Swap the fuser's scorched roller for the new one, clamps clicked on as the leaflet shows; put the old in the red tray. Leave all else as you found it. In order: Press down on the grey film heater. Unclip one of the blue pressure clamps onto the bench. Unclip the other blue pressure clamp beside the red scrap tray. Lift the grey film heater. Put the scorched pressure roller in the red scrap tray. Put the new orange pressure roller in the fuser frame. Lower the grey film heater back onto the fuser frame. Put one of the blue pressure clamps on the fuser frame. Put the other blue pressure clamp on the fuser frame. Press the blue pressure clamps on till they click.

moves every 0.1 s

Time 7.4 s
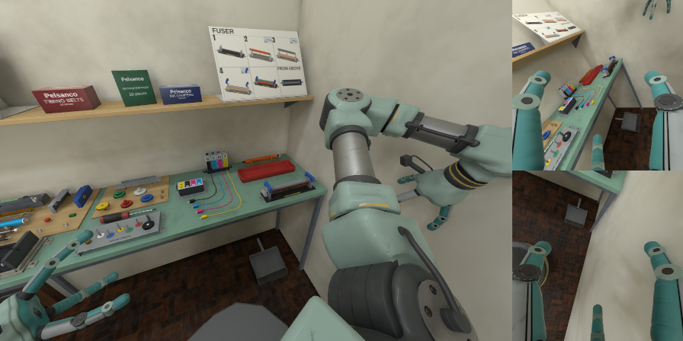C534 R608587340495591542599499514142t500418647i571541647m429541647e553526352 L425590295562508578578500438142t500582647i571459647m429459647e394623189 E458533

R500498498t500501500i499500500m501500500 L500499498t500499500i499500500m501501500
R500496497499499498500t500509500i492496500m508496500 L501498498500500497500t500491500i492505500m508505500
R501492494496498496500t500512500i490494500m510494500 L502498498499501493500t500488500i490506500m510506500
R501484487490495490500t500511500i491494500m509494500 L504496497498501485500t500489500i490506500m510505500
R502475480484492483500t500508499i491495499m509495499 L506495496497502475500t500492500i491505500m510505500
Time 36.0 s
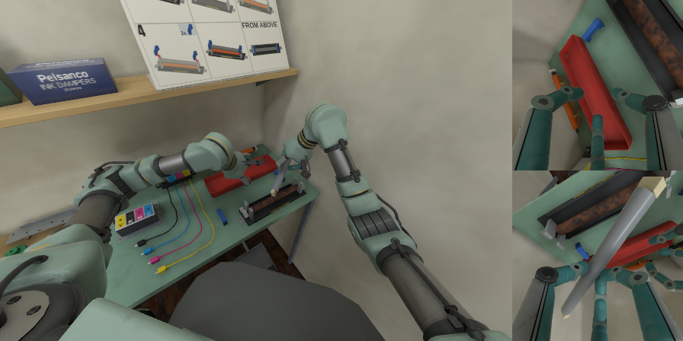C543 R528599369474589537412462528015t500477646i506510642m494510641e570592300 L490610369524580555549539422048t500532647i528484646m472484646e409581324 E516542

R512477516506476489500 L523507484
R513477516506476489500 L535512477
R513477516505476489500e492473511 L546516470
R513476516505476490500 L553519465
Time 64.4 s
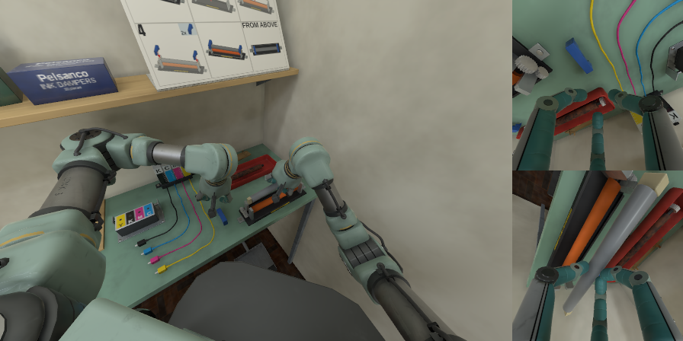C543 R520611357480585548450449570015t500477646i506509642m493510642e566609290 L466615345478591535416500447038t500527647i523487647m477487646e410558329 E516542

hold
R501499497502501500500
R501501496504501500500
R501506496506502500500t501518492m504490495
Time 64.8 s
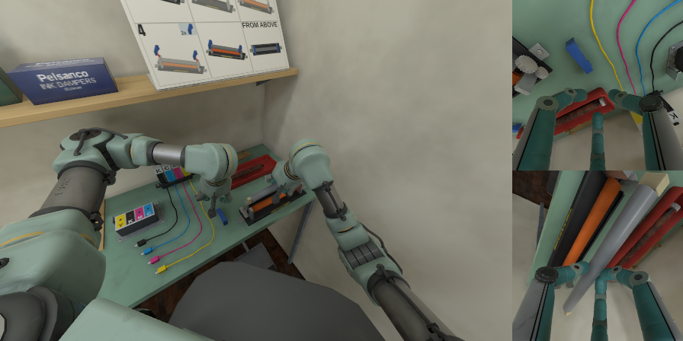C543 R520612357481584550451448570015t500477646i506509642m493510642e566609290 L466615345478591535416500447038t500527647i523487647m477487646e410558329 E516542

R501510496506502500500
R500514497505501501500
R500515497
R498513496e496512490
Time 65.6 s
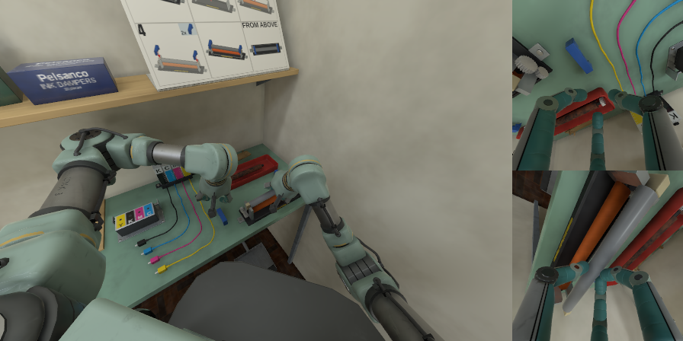C543 R519619356479582553453444568015t500477646i506510642m493510642e565617284 L466615345478591535416500447038t500527647i523487647m477487646e410558329 E516542

R502510499496500506500
R502511499
R502511499
R501509499
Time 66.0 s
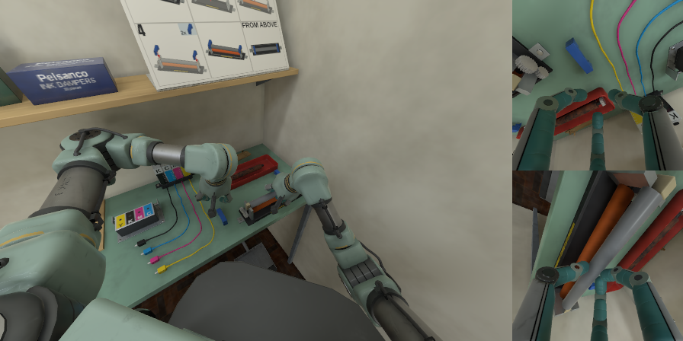C543 R519623356475583551456444570015t500477646i506510642m493510642e566618282 L466615345478591535416500447038t500527647i523487647m477487646e409558329 E516542

R501505499500500501500
hold
hold
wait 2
Rt500509497i497494497m503495497
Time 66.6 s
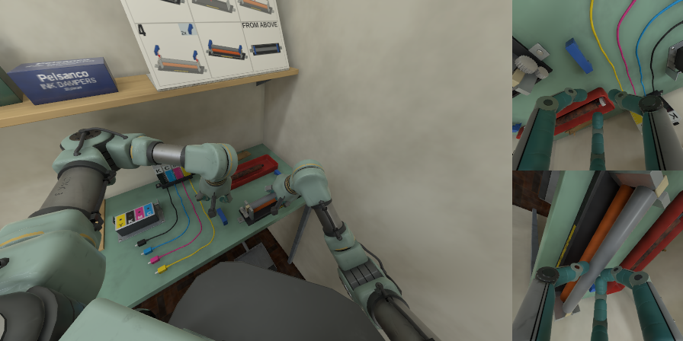C543 R519624356475582551456443570015t500477646i506510642m494510642e566619281 L466615346478591535416500447038t500527647i523487647m477487646e409558329 E516542

Rt500501500i499500500m501500500
Rt500499500i501501500m499501500
Rt500497499i503501500m497501500
Rt500496500i504502500m496502500
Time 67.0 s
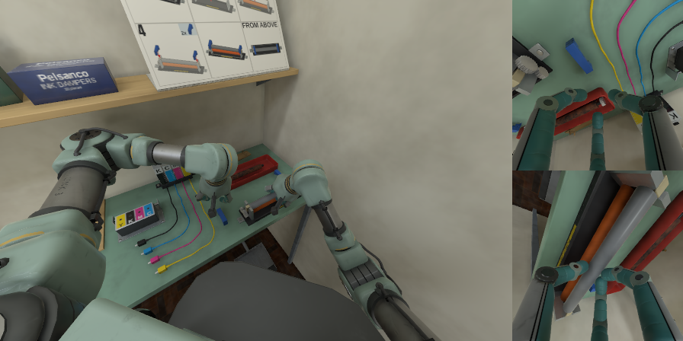C543 R520624356475582551456444570018t500475646i507511642m492511642e566619281 L466615346478591535416500447038t500527647i523487647m477487646e409558329 E516542

Rt500492500i512505502m489505502
Rt500494500i514504503m486504503
Rt500497500i513503503m487503503
Ri509501502m491501502
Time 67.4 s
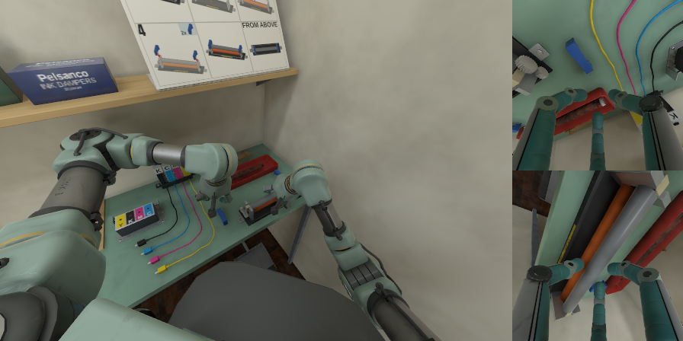C543 R520624356475582551456444570039t500468646i521515645m479515644e566619281 L466615346478591535416500447038t500527647i523487647m477487646e410558329 E516542

Ri506501502m494501502
R501496497
R503491494
R505482491500499499500i499499500m500499500 L501499497
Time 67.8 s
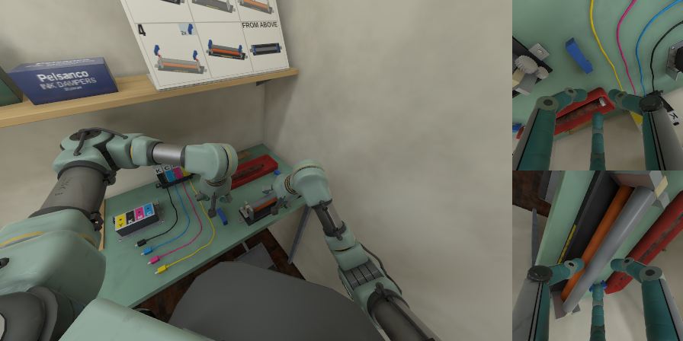C543 R520624356475582551456444570045t500469646i526516647m474516646e566619281 L466615346478591535416500447038t500527647i523487647m477487646e410558329 E516542

R508474489501496498500t500505499i493496498m506496498 L504501495
R509470494502492496500t500503500i497498500m502498500 L508504489
R509472502503486493500t500504499i495497498m505497499e510480516 L514509482
R508478511503482491500t500510497i488493495m512493496e506479517 L519512475500500499500
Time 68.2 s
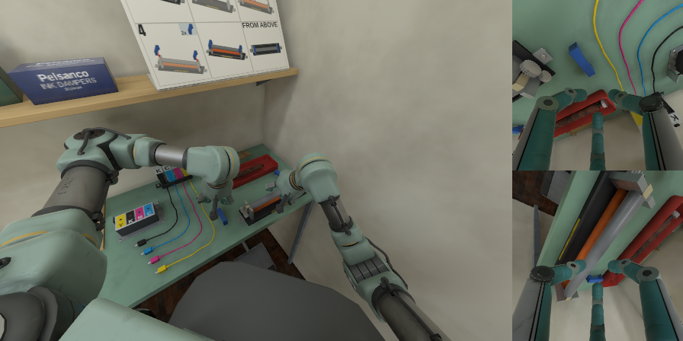C543 R522616354474582551450444566037t500472646i522513646m477513646e570615285 L468616343478591535416500447038t500527647i523487647m477487647e412558330 E516542

R508485517504479489500t500501500i498499500m502499500 L522515471
R506490519505478488500t500506499i493496498m507496498 L521514473
R505493518505477488500t500495502i508504503m493504503 L517510478
R505495516505477488500 L511506485
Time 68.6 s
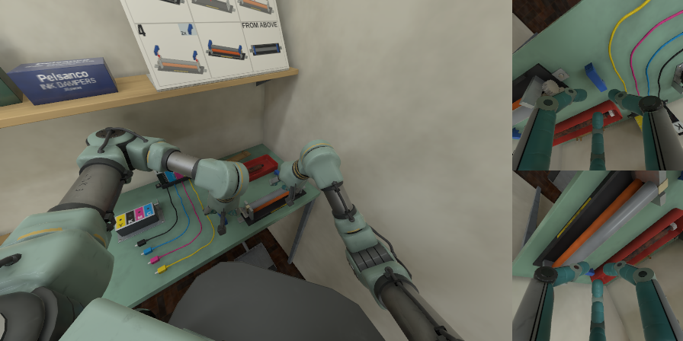C543 R524613359473584548430449550024t500477645i516509644m483509644e571610289 L474621336479591535416501446038t500527647i523487647m477487647e419559333 E516542

R505496515505477488500 L506503491
R505497515505477488500 L503501495
R505498516505477488500
R505498517505477489500e497488509
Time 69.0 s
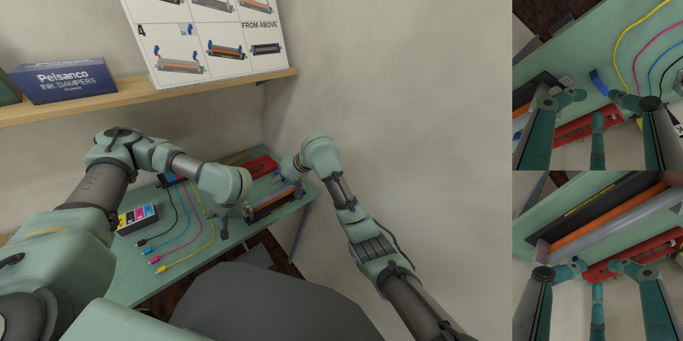C543 R525612364473585545415457529037t500473646i523513646m477513647e572605292 L475622334479591535416501446038t500527647i523487647m477487647e422559334 E516542

R505498517505477489500
R505498517506477489500
R505498517506477488500
R504499517506477488500
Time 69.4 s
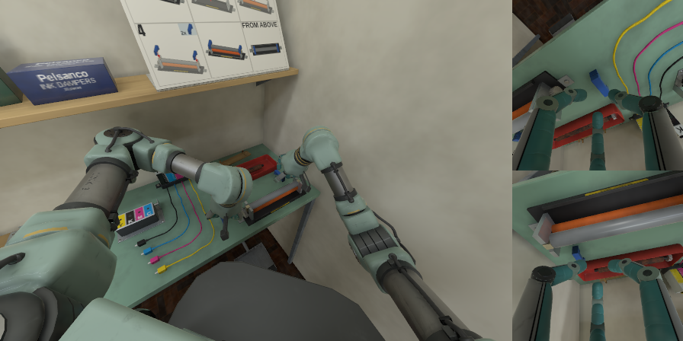C543 R526612370472586543406467505037t500473646i523513646m477513647e571602294 L475622334479591534416500446038t500527647i523487647m477487647e422559334 E516542

R504499516505477488500
R504500515505477488500
R504500514505477488500
R505503515505477488500
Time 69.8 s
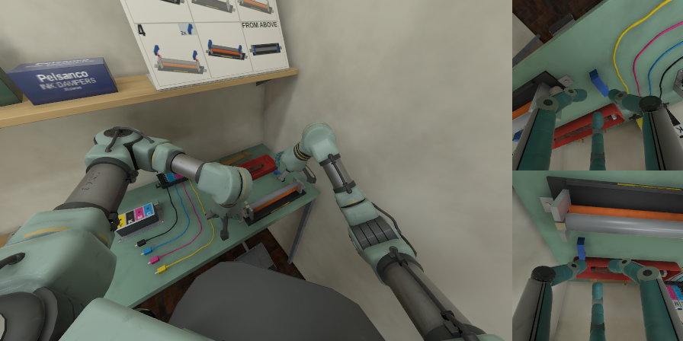C543 R527613375473587541404479481037t500473646i523513646m477513647e571597297 L475622334479591534416500446038t500527647i523487647m477487647e422559334 E516542

R506507518506477488500
R506513520505478488500
R506519520505479489500
R505521516504482491500
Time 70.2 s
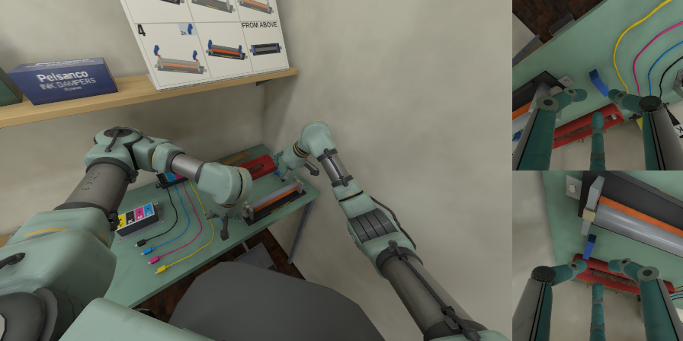C543 R529616381474589539410492458037t500473646i523513646m477513647e569593299 L475622334479591534416500446038t500527647i523487647m477487647e422559334 E516542

R503517511504486493500
R502512506503491495500 L501498498
hold
R501502500
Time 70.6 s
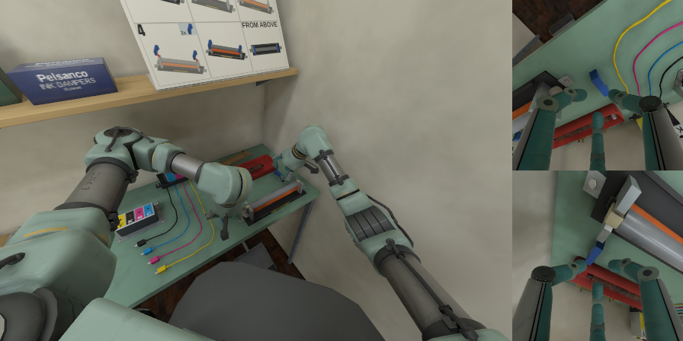C543 R529621384475589538415499447037t500473646i523513646m477513647e568592300 L475622334479591534416500446038t500527647i523487647m477487647e422559334 E516542

R501500499
hold
hold
hold
R500504501 L499505501
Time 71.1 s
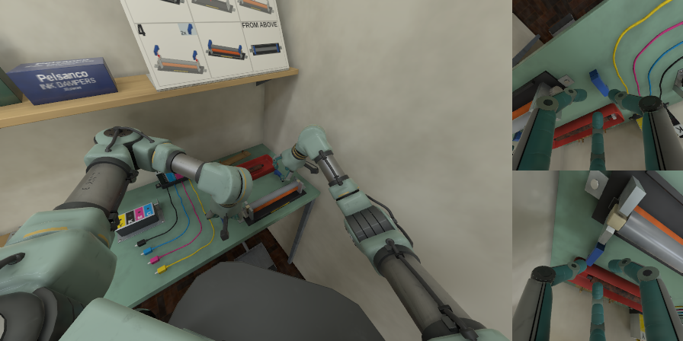C543 R529622385476589538415500447037t500473646i523513646m477513647e568592300 L475622334479591534416500446038t500527647i523487647m477487647e422559334 E516542

R499511504 L496511503
R497521509500499500500 L493521507
R496526512 L491526509e487534490
R496524511 L492525508
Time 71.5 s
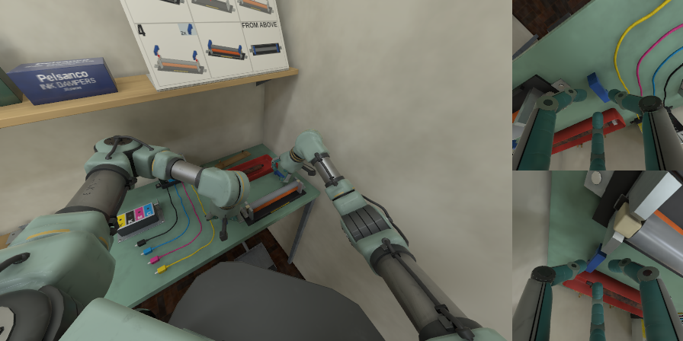C543 R528628388475589538416499446037t500473646i523513646m477513647e566592300 L473628336479591534416500446038t500527647i523487647m477487647e419564333 E516542

R496518508t500503500i497499500m504498500 L494520506t500496500i496502500m504502500
R498512504t500511500i491495500m509495500 L496513504t500491500i493504500m507504500
R499508502t500503499i496498499m504498498 L498508502t500496499i495503498m505503498
Rt500501500i499499500m502499500 Lt500498500i498501500m502501500
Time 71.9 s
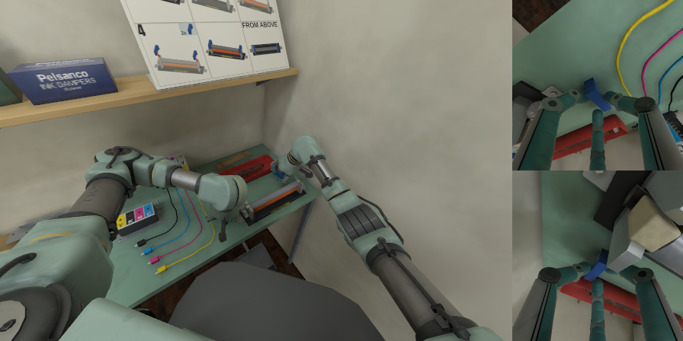C543 R527632390475589538416500446025t500479646i518510646m483510646e563592301 L472632338479591534416500446025t500521646i518490646m482490646e416571330 E516542

Rt500504500i497498500m503498500 Lt500496500i496502500m504502500
R500499499t500503501i497498501m502499501 L501500499t500496500i497501501m502501501
Rt500504500m504498500 L501499499500500501500t500501500i496502500m501500500
Ri497498499m504498499 Lt500496498i495504497m505503497
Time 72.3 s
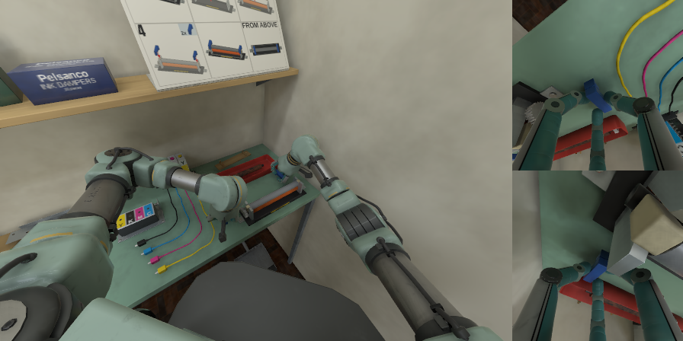C543 R527633390475589538416500446022t500480647i516510647m484510647e563592301 L472633338478591534416500446023t500520647i515490647m483490647e416571330 E516542

Rt500508496i491495495m510494495 Lt500490495i490507493m512508493
Rt500513494i485491491m515490491 Lt500485493i486510491m516510491
Rt500514493i486490491m515489490 Lm513509493
Rt500515493m511489493 Lt500485493i492509495m507509495
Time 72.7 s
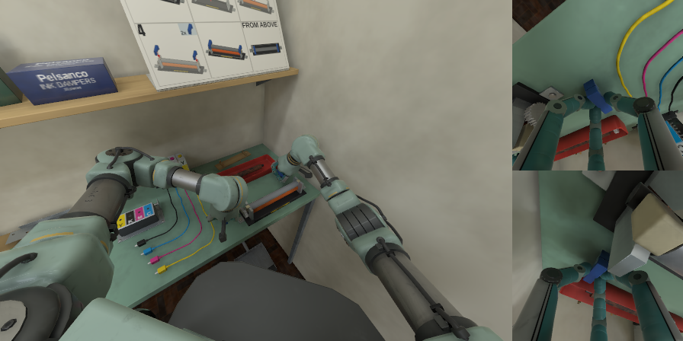C543 R527633390475589538416500446011t500481646i507508643m493508643e563592301 L472633338478591534416500446011t500519646i508492642m493492642e417571330 E516542

Ri493492495m508491494 Lt500486493i493508495m506508495
Lt500486494
hold
hold
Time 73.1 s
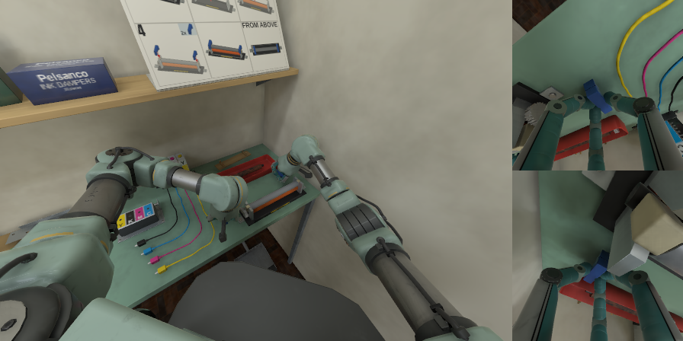C543 R527633390475589538416500446011t500481646i507508643m493508643e563592301 L472633338478591534416500446011t500519646i508492643m493492642e417571330 E516542

hold
hold
R501493498 L501493498
R501487498 L503486498
R501474498 L508475499
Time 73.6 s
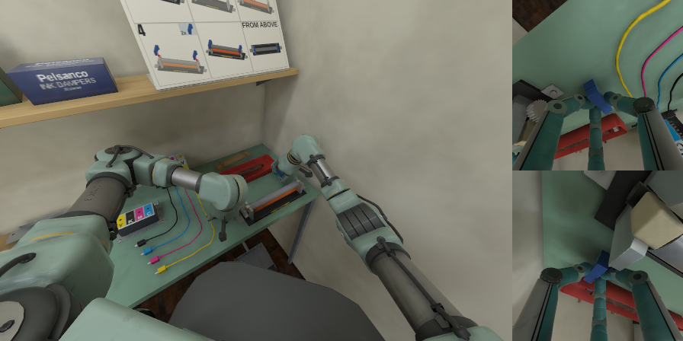C543 R527631390475589538416500446011t500481646i507508643m493508643e563592301 L472631338478591534416500446011t500519646i508492643m493492642e417570331 E516542

R501462497 L516466499
R504451494 L531460500
R509447488 L546459501e547465518
R521457474 L556464504500501500500
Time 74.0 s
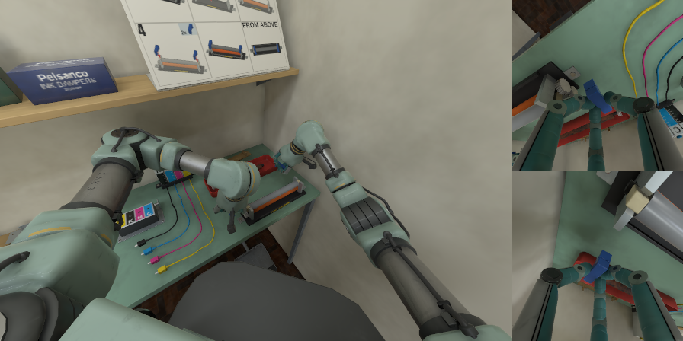C543 R529618388475589538416500446011t500481646i507508643m493508643e565587302 L481620338478591535415500447011t500519646i508492643m493492642e425560335 E516542

R533472461 L558471506
R540488453 L548481507
R539497453e541527475 L535490505
R531502461 L520497503
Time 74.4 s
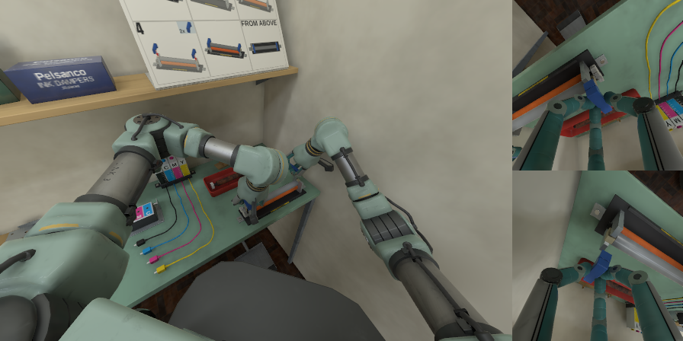C543 R539613376475589539416500446011t500481646i507508643m493508643e577593297 L494614340478591534415500447011t500519646i508492643m493492642e439553338 E516542

R521504472 L510499501
R512504483499500500500 L504500500
R506503491
hold
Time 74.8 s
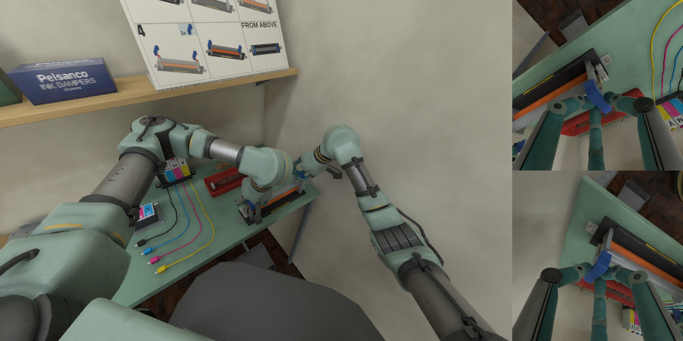C543 R543615371475589538416500446011t500481646i507508643m493508643e583598293 L496615341478591535415500447011t500519646i508492643m493492642e442554338 E516542

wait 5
L499499499
R499499499
hold
hold
hold
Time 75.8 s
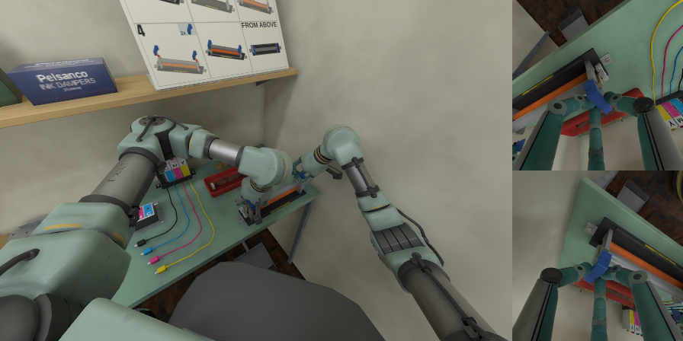C543 R543615371475589538416500446011t500481646i507508643m493508643e583598293 L496615341478591535415500447011t500519646i508492643m493492642e442554338 E516542

R500499498501501499500 L500500499500499502500
R500501497503501498500 L500501499499498504500
R500503497505502495500 L500503499497497508500
R500506496506503494500 L501505498496496510500
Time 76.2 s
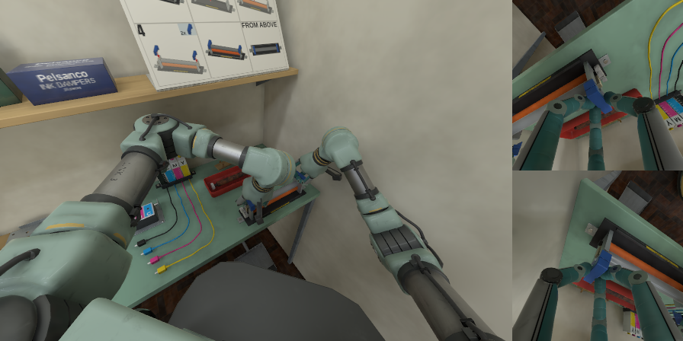C543 R543616371478589541415503447011t500481646i507508643m493508643e583599292 L496616341474591533416495446011t500519646i508492643m493492642e444553338 E516542

R500507497505503494500 L500507498496496510500
R500509497504503496500 L501508498497497508500
R500510498 L500510499e509510501
R499510498t500514494i492492495m509491494 L500511499t500489495i494506496m504506497e504515500
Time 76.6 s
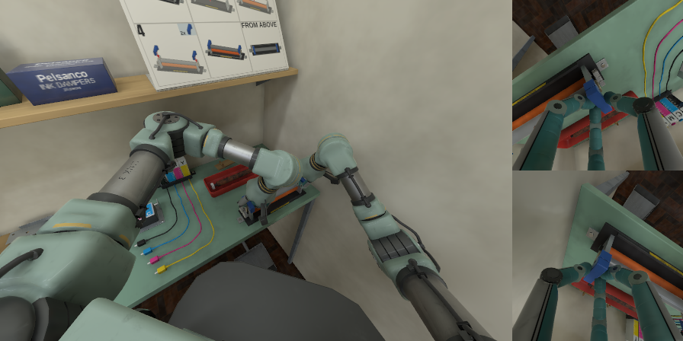C543 R543619370483588545414509450011t500481646i507508643m493508643e582602290 L496619341465589529419487443011t500519646i508492643m493492642e449552339 E516542

Rt500509496i497495498m503494497 Lt500496499i498502499m501502499
Rt500501499i507500502m493500502 Lt500501500i501500500m499500500
R500500499t500495500i513504503m486504503 Lt500502500i502499500m498499500
Rt500494500i514504503m485505503 Lt500503499i503499500m497498500
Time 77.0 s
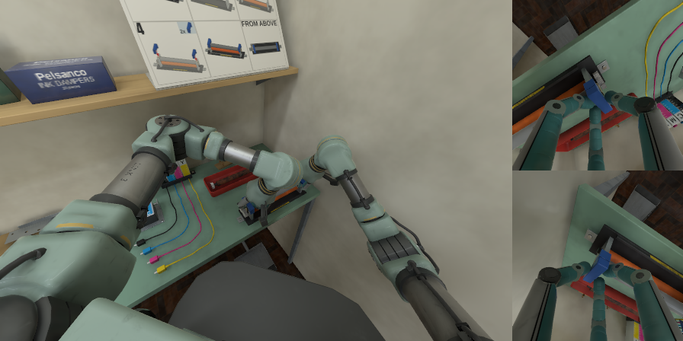C543 R543620370483588545414509450018t500479647i512509644m489509644e582603290 L496620341465589529419486443014t500521647i508491643m492491642e449554339 E516542

Rt500494500i513504503m486504503 Lt500504499i504498500m496498500
Rt500497500m494502501 Lt500504500i509497502m492497502
Ri503501501m499500500 Lt500502500i510498503m491498503
R500497498t500501500i499500500 Li508498503m491498503
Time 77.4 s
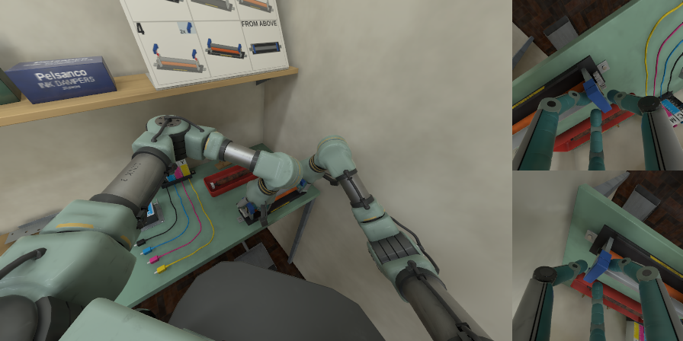C543 R543620370483588545414509450037t500474647i524513647m477513647e582603290 L496620341465589529419486443026t500525646i516489644m485488644e449554339 E516542

R500492498 L500493499i505499502m494499502
R499486498 L500487499500500499500i505498502
R495482496498499502500i499500500 L503482501501501497500i503499501m498500501
R491482494496498504500 L506481503503502493500
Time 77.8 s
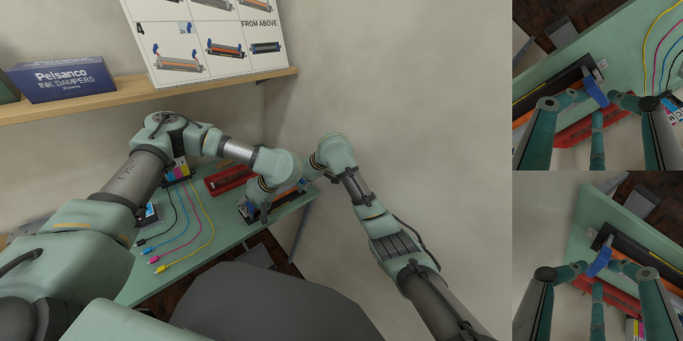C543 R543617370482588545414508450035t500475646i522513647m478513646e583602291 L496617341466590529418488444033t500525646i521487646m479488646e449552339 E516542

R488487492495497506500 L508486505504503490500
R488494492494497506500 L509493506505504489500
R490503494 L507501505504503491500
R494509496 L505508504
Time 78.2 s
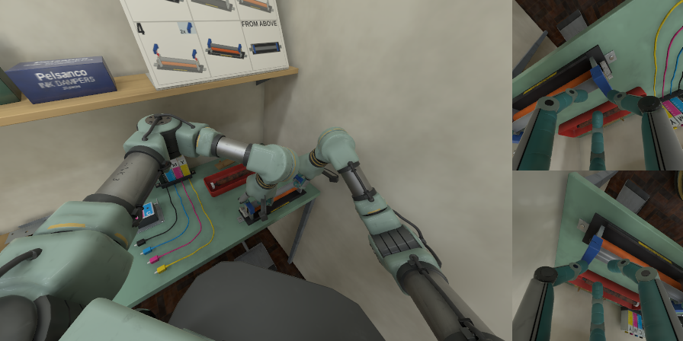C543 R539615368477589539415501447035t500475646i522513647m478513646e582599292 L499615343477591534416498446034t500525646i522487646m479488646e446553339 E516542

R497512498e492508496 L503511502
R499512498 L502512500
R499512498 L501509499t500500501
hold
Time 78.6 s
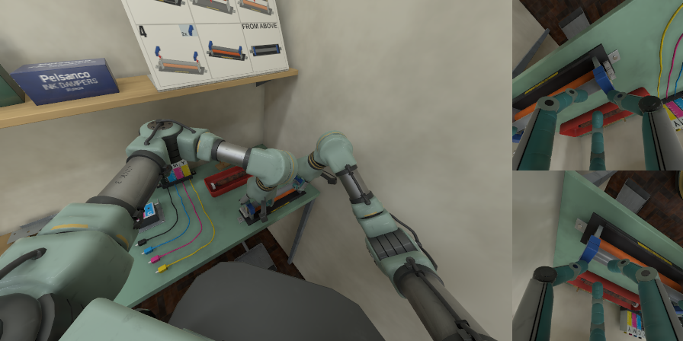C543 R539617369477588540415502447035t500475646i522513647m478513646e581602292 L500618345478591535415500447034t500525646i522487646m479488646e445557340 E516542

R500511499498500501500t500500501
hold
hold
R499506499 L500502499500500499500e499508499
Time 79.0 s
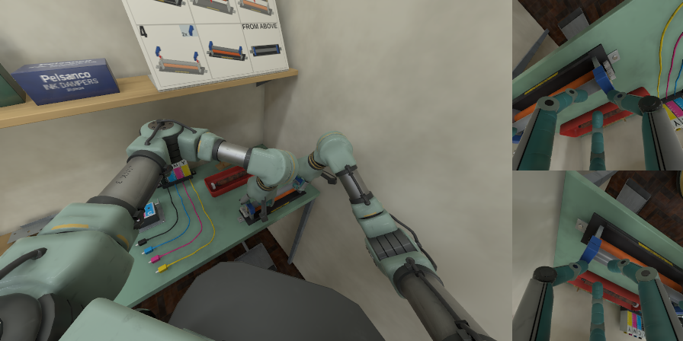C543 R539617369477588541415502447034t500475646i522513647m478513646e581602292 L500618345477591535415499447034t500525646i522487646m479488646e446557340 E516542

R499501497t500494502i504502500m496503500 L500495497t500506502i504498500m495497500
R498492492498500502500t500484501i511506500m489506500 L500484489502500500500t500516501i511494500m488493500
R496482484500501503500t500482501m490506500 L499473478505500501500t500518501m489494500
R494473472502503505500t500482501 L498463465508500504500t500511500
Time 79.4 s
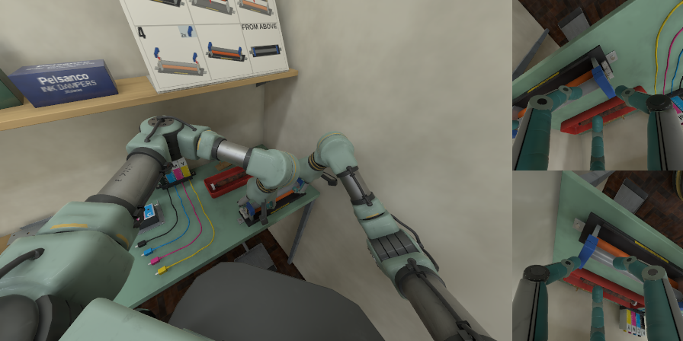C543 R538617366475588540415500447058t500460647i531518647m469518647e582602290 L500615340477590537415500447059t500540647i531482647m469482646e446554338 E516542

R491466460505504507500t500495500e521502493 L497461456510500505500t500501499e532441495
R490467454505505507500t500503500e522504491 L497468459509500506500t500497499
R490472456505505507500 L497477469
R491478465503504505500t500504500 L497486482504499503500
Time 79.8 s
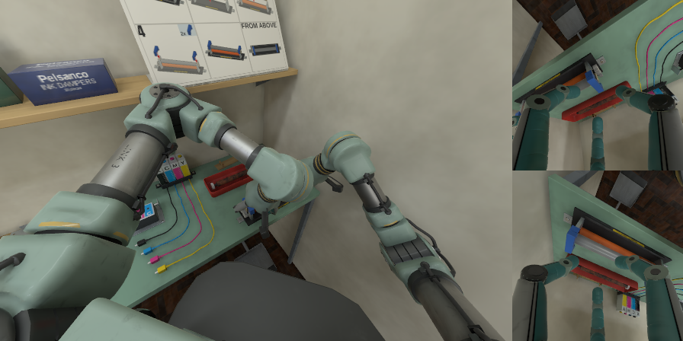C543 R535606354471584546412497452061t500461647i533519647m467519647e588602289 L499604330473585545415501447060t500539646i533481647m467481646e455537337 E516542

R493484476502502504500
R495491485501501502500
hold
R499497496
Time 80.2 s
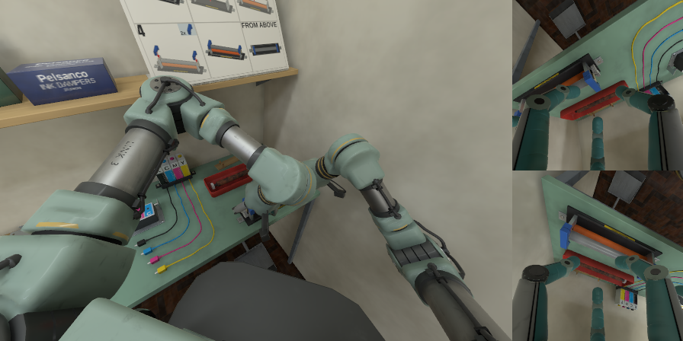C543 R534603349470583548412495453060t500462647i533519647m467519647e592601287 L498603329472584546416501446060t500539646i533481647m467481646e458533336 E516542

hold
hold
L500499499
hold
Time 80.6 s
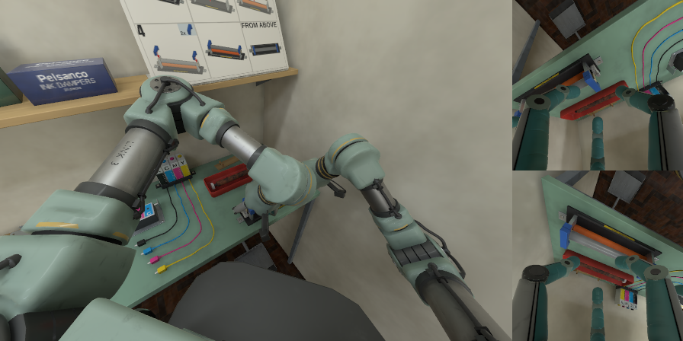C543 R534603349470583548412495453060t500462647i533519647m467519647e592600287 L498603329472584546416500446060t500539646i533481647m467481646e458533336 E516542

hold
hold
hold
hold
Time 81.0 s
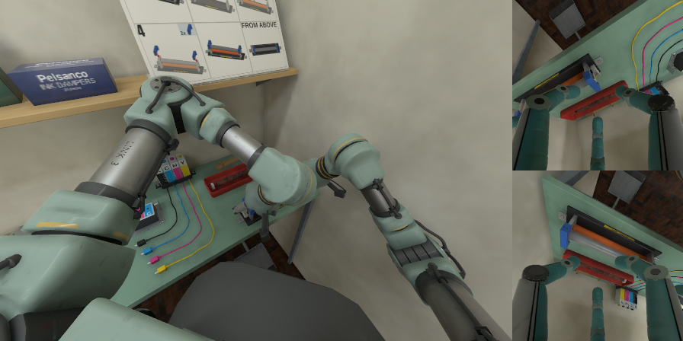C543 R534603349470583548412495453060t500462647i533519647m467519647e592600287 L498603329472584545416500446060t500539646i533481647m467481646e458533336 E516542

done
